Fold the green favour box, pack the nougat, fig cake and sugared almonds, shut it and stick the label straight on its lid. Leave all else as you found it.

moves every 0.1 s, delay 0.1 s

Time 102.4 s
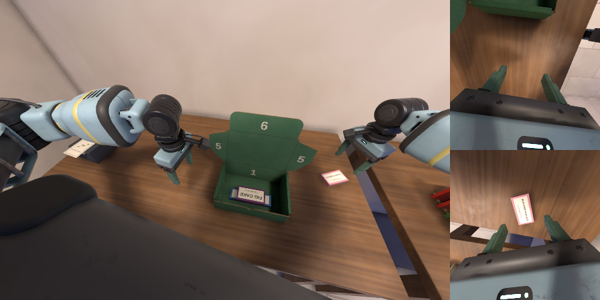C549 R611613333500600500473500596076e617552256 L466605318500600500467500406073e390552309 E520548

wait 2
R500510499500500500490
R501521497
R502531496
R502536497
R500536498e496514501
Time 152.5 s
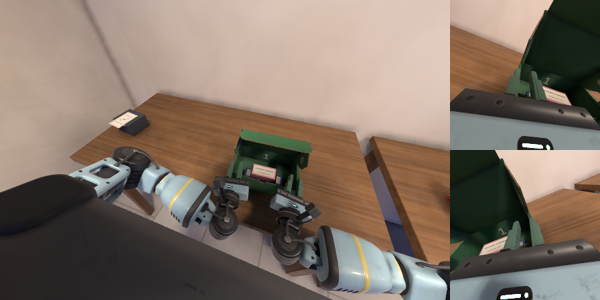C549 R560614318539503592591513461020e609593243 L511613335522502598597489479020e431591310 E520548

R487493477496498499500 L492495476497503503500e484517487
R482488477491494496500 L489494478496508507500e472511488
R479483485486489492500 L490495486494515511500e461495495
R479480497483485489500 L493497495493521514500e456474506
R480480505480482487500 L494499501493525517500e454459511
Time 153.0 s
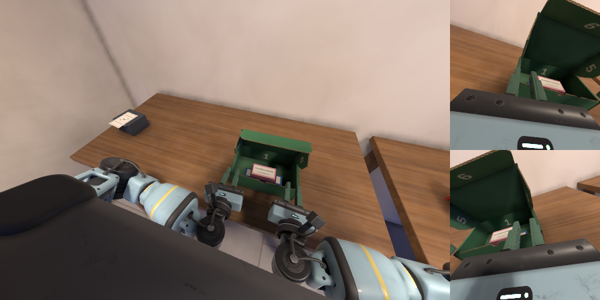C549 R551608308529515595596499471020e612588245 L507611325536514592593499464020e415591307 E520548

R481479508479481486500 L493500504492526518500e454452509
R482478507479480486500 L493500505492525518500e457449505
R483478505479480486500 L493501505492526518500e462448501
R484477503479481486500 L494502505492526518500e470449499
R485476503478481486500 L495503506491526518500e480450500
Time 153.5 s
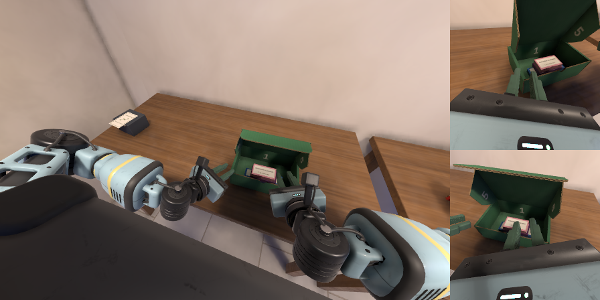C549 R542596311504547588594469512020e616565253 L503611327564544563563517424020e394564309 E520548

R488476502479482487500 L497502508491524517500e492452503
R491479500482484488500 L499503509492521515500e505451508
R493480500484485490500 L500502509493519513500
R495486500488489493500 L500502508495514510500
R497492500493494496500 L501500506497508506500
